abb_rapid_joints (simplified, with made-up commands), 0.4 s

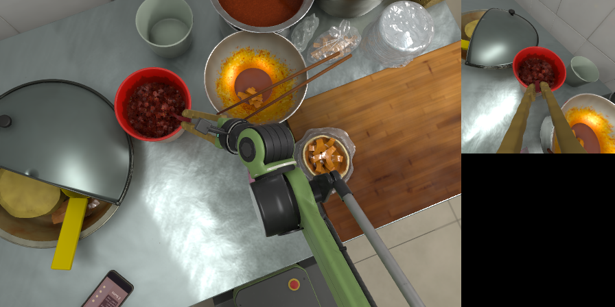R joints 4 22 128 33 58 98, 840 62 1013, 55 42 -72, 81 -46 35, 8. Torso joints 199. Camera 622 60 1841, 14 -7 -99, -37 -93 1
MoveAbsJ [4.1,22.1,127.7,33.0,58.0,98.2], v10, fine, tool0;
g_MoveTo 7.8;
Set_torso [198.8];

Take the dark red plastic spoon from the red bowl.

MoveAbsJ [3.9,20.9,122.8,35.1,57.3,104.9], v150, fine, tool0;
g_MoveTo 0.0;
